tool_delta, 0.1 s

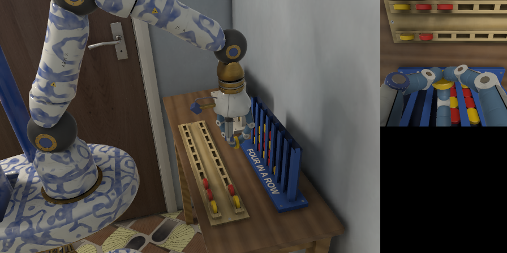R 66 510 704, 1 100 0, 31 0 95, 7, tips 0 -10 145, 8 3 145, -13 8 146. Base. Camera 1425, -5 54 84, 100 9 0

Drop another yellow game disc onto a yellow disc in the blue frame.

R471511455500500500493t500503498i496502499m509494495 B500500500
